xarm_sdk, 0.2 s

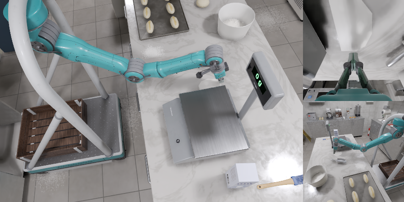R 1096 -202 939, 30 1 -95, -4 100 0, 0. Camera 737 -788 1930, -2 48 -88, 98 -15 -10
arm.set_servo_cartesian([1095.5, -201.6, 939.0, -180.0, 17.7, -177.9])
arm.set_gripper_position(0)

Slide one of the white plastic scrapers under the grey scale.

arm.set_servo_cartesian([1095.8, -203.1, 919.5, -180.1, 16.9, -177.9])
